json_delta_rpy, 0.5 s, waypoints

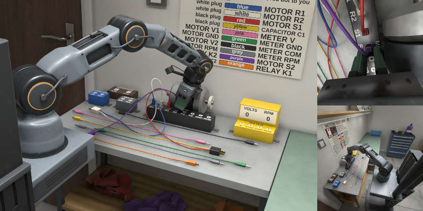R 596 -216 878, 2 33 -94, 100 1 2, 19. Base. Camera -699 -709 1492, 83 38 -41, 43 -90 3

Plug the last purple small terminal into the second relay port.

{"arm": {"position": {"x": -12.3, "y": -29.8, "z": 79.6}, "rotation": {"roll": -7.2, "pitch": 0.2, "yaw": -2.3}}}
